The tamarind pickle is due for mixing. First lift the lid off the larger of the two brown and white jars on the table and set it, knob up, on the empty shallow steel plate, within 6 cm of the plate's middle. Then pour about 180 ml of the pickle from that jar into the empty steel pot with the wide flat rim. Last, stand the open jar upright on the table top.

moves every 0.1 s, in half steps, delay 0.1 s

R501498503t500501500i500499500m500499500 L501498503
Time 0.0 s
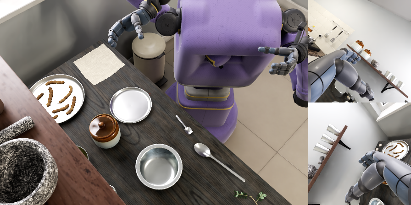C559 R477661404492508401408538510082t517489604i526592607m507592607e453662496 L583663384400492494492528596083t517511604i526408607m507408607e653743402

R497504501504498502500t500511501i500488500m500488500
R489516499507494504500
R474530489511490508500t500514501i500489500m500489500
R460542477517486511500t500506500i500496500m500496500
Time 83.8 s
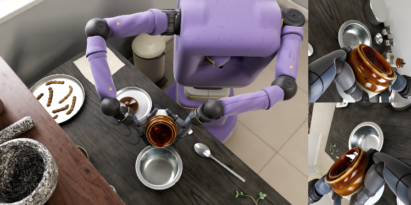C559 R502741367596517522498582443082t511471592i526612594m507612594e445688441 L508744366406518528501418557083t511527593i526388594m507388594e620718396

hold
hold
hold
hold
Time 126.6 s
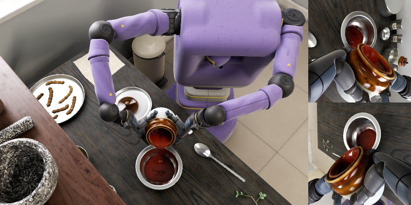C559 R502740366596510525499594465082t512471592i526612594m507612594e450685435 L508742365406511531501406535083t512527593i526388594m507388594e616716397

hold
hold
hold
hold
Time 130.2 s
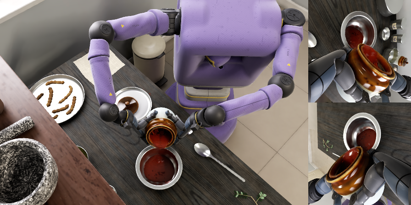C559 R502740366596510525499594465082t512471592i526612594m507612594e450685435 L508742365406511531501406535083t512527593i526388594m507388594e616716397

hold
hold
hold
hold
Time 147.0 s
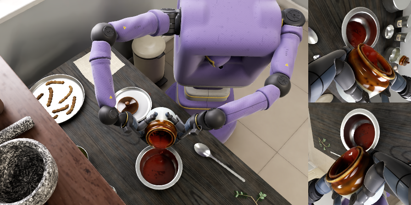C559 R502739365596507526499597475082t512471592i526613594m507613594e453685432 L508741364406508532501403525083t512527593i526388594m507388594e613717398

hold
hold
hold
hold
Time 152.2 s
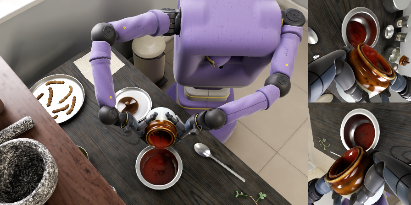C559 R502739365596507526499597475082t512471592i526613594m507613594e453685432 L508741364406508532501403525083t512527593i526388594m507388594e613717398

hold
hold
hold
hold
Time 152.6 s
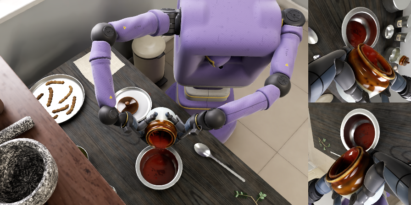C559 R502739365596507526499597475082t512471592i526613594m507613594e453685432 L508741364406508532501403525083t512527593i526388594m507388594e613717398

hold
hold
hold
hold
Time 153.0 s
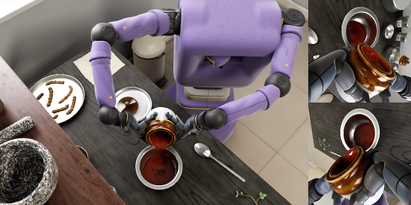C559 R502739365596507526499597475082t512471592i526613594m507613594e453685432 L508741364406508532501403525083t512527593i526388594m507388594e613717398

hold
hold
hold
hold
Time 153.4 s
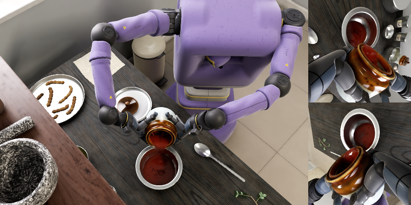C559 R502739365596507526499597475082t512471592i526613594m507613594e453685432 L508741364406508532501403525083t512527593i526388594m507388594e613717398

hold
hold
hold
hold
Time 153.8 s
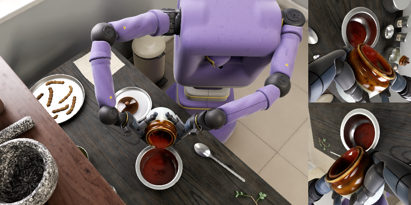C559 R502739365596507526499597475082t512471592i526613594m507613594e453685432 L508741364406508532501403525083t512527593i526388594m507388594e613717398

hold
hold
hold
hold
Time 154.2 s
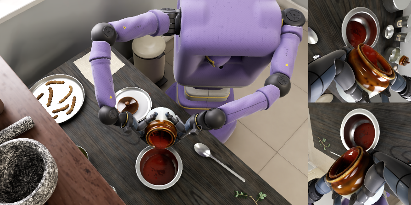C559 R502739365596507526499597475082t512471592i526613594m507613594e453685432 L508741364406508532501403525083t512527593i526388594m507388594e613717398

hold
hold
hold
hold
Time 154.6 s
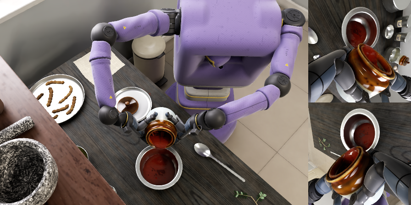C559 R502739365596507526499597475082t512471592i526613594m507613594e453685432 L508741364406508532501403525083t512527593i526388594m507388594e613717398

hold
hold
hold
hold
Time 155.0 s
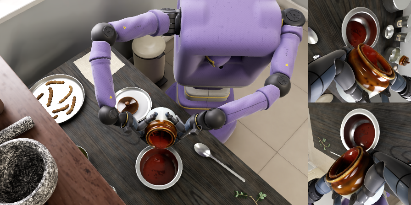C559 R502739365596507526499597475082t512471592i526613594m507613594e453685432 L508741364406508532501403525083t512527593i526388594m507388594e613717398

R520488504502498501500 L487488511503502499500
R520486504504498502500
R521486502506498501500 L487488511504502500500
R521488502506498501500 L487488511505502498500
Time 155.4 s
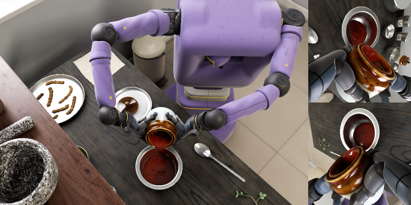C559 R502739365596507526499597476082t512471592i526613594m507613594e453685432 L508741364406507533501403524083t512528593i526388594m507388594e613717398

R521488502506498501500 L488488510505500498500
R521488502506498501500 L486488509506500501500
R521488502506498501500 L488490510506502501500
R521488502506498501500 L487490511505502498500
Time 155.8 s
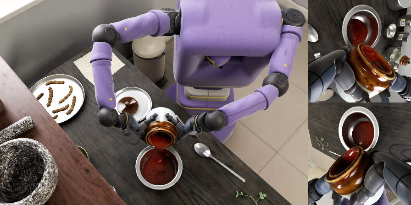C559 R502739365596506526499598480082t512471592i526613594m507613594e454685430 L508741363406506533501402519083t512527593i526388594m507388594e611717399

R521488502504498500500 Le469484511
R523488503504498500500 L487488511503502499500
hold
R522488505
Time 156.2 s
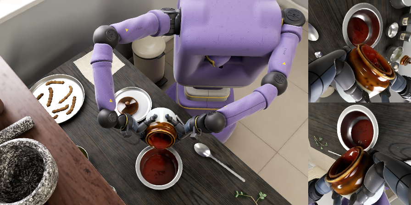C559 R502739364596504526500599484082t512471592i526613594m507613594e455685429 L508741363406505533500401516083t512527593i526388594m507388594e610716399

hold
hold
hold
hold
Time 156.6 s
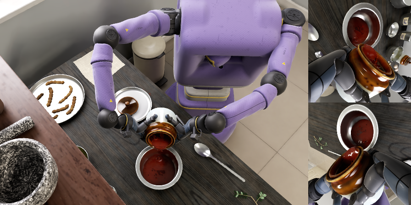C559 R502739364596504526500599485082t512471592i526613594m507613594e455685429 L508741363406505533500401515083t512527593i526388594m507388594e610716400

hold
hold
hold
hold
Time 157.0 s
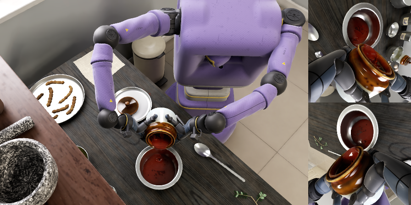C559 R502739364596504526500599485082t512471592i526613594m507613594e455685429 L508741363406505533500401515083t512527593i526388594m507388594e610716400

hold
hold
hold
hold
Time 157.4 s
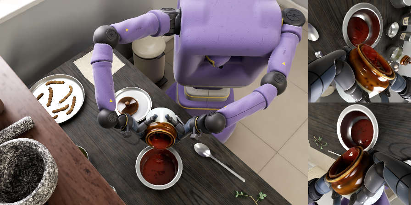C559 R502739364596504526500599485082t512471592i526613594m507613594e455685429 L508741363406505533500401515083t512527593i526388594m507388594e610716400

hold
hold
hold
hold
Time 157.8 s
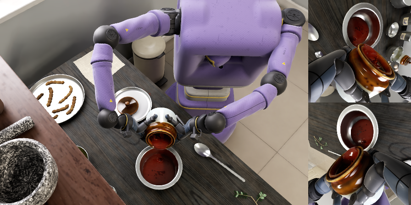C559 R502739364596504526500599485082t512471592i526613594m507613594e455685429 L508741363406505533500401515083t512527593i526388594m507388594e610716400

hold
hold
hold
hold
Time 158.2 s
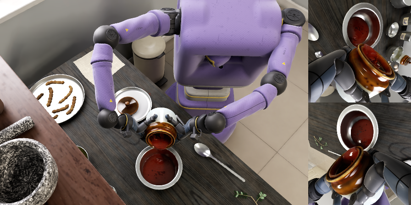C559 R502739364596504526500599485082t512471592i526613594m507613594e455685429 L508741363406505533500401515083t512527593i526388594m507388594e610716400

hold
hold
hold
hold
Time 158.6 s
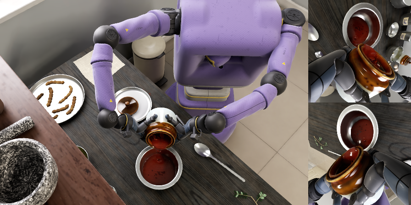C559 R502739364596504526500599485082t512471592i526613594m507613594e455685429 L508741363406505533500401515083t512527593i526388594m507388594e610716400

hold
hold
hold
hold
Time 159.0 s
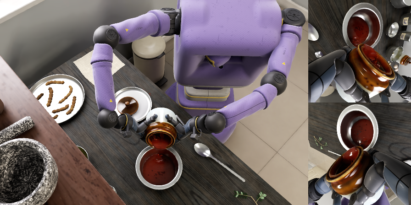C559 R502739364596504526500599485082t512471592i526613594m507613594e455685429 L508741363406505533500401515083t512527593i526388594m507388594e610716400

hold
hold
hold
hold
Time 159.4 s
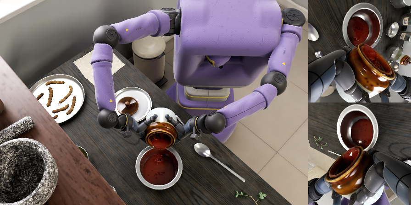C559 R502739364596504526500599485082t512471592i526613594m507613594e455685429 L508741363406505533500401515083t512527593i526388594m507388594e610716400

hold
hold
hold
hold
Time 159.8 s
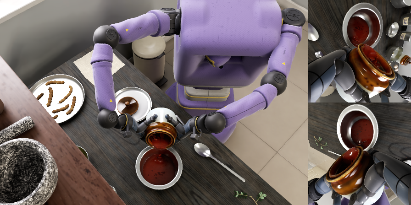C559 R502739364596504526500599485082t512471592i526613594m507613594e455685429 L508741363406505533500401515083t512527593i526388594m507388594e610716400

hold
hold
hold
hold
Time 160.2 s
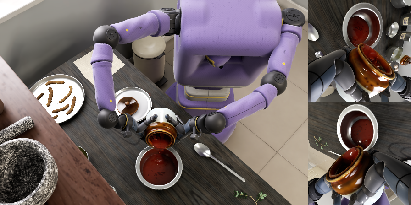C559 R502739364596504526500599485082t512471592i526613594m507613594e455685429 L508741363406505533500401515083t512527593i526388594m507388594e610716400

hold
hold
hold
hold
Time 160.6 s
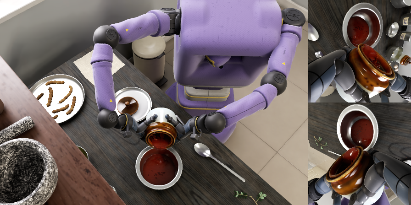C559 R502739364596504526500599485082t512471592i526613594m507613594e455685429 L508741363406505533500401515083t512527593i526388594m507388594e610716400

hold
hold
hold
hold
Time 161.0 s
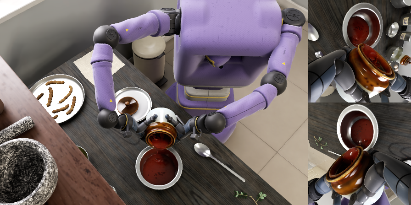C559 R502739364596504526500599485082t512471592i526613594m507613594e455685429 L508741363406505533500401515083t512527593i526388594m507388594e610716400

hold
hold
hold
hold
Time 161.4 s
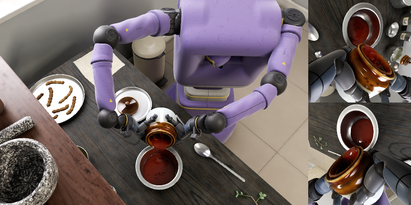C559 R502739364596504526500599485082t512471592i526613594m507613594e455685429 L508741363406505533500401515083t512527593i526388594m507388594e610716400

hold
hold
hold
hold
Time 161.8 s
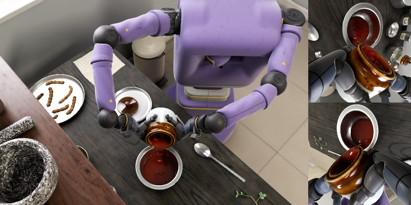C559 R502739364596504526500599485082t512471592i526613594m507613594e455685429 L508741363406505533500401515083t512527593i526388594m507388594e610716400

hold
hold
hold
hold
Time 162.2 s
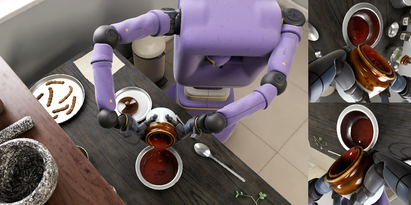C559 R502739364596504526500599485082t512471592i526613594m507613594e455685429 L508741363406505533500401515083t512527593i526388594m507388594e610716400

hold
hold
hold
hold
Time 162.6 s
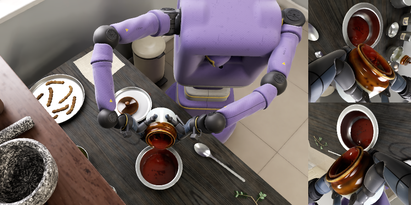C559 R502739364596504526500599485082t512471592i526613594m507613594e455685429 L508741363406505533500401515083t512527593i526388594m507388594e610716400

hold
hold
hold
hold
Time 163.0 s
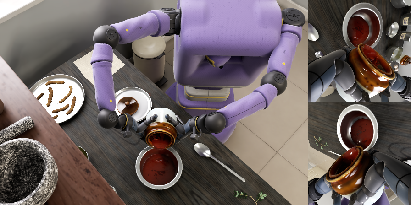C559 R502739364596504526500599485082t512471592i526613594m507613594e455685429 L508741363406505533500401515083t512527593i526388594m507388594e610716400

hold
hold
hold
hold
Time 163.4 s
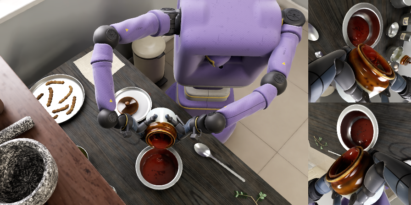C559 R502739364596504526500599485082t512471592i526613594m507613594e455685429 L508741363406505533500401515083t512527593i526388594m507388594e610716400

hold
hold
hold
hold
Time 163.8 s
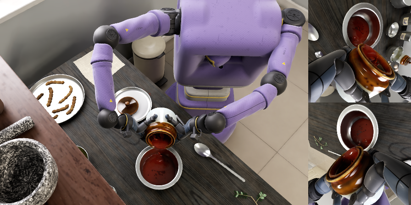C559 R502739364596504526500599485082t512471592i526613594m507613594e455685429 L508741363406505533500401515083t512527593i526388594m507388594e610716400

hold
hold
hold
hold
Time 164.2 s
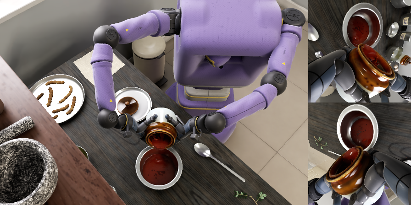C559 R502739364596504526500599485082t512471592i526613594m507613594e455685429 L508741363406505533500401515083t512527593i526388594m507388594e610716400

hold
hold
hold
hold
